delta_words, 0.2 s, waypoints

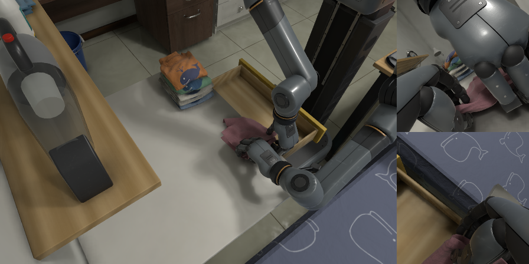R 240 731 490, -29 87 40, 52 50 -70, 24, tips 17 27 123, 25 67 125, 6 67 124, -14 67 121. L 158 731 433, -29 86 42, 51 51 -69, 14, tips 17 -33 123, 25 -65 124, 6 -61 124, -14 -61 121. Base. Camera 1496, 0 82 57, 100 0 0

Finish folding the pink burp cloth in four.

R right 3 up 2 near 4 open 8t500495500i501505500m500506500r500505500 L right 3 up 2 near 3 open 17t500512501i501493501m500489501r499491500 B500500500
